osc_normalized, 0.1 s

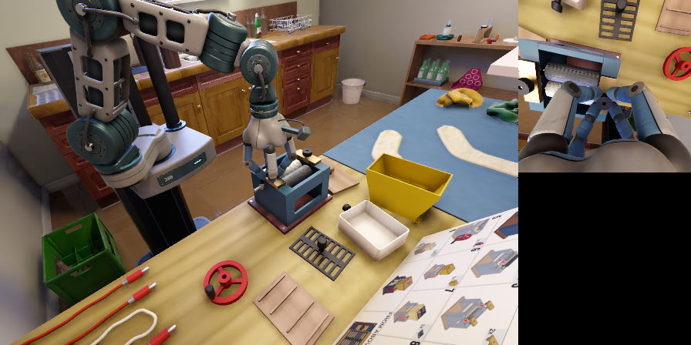R 477 128 154, 1 1 -100, -67 -74 -1, 20, tips 0 -19 156, 18 0 157, 0 20 157, -21 0 157. Base. Camera 816 -230 524, -59 55 -60, 73 68 -10

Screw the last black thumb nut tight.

[-0.002, -0.002, 0.003, 0.000, 0.002, 0.004, 0.94, 0.000, -0.023, 0.017, 0.030, 0.000, 0.024, -0.003, 0.035, 0.028, -0.035, 0.000, 0.028, 0.000, 0.000, 0.000]
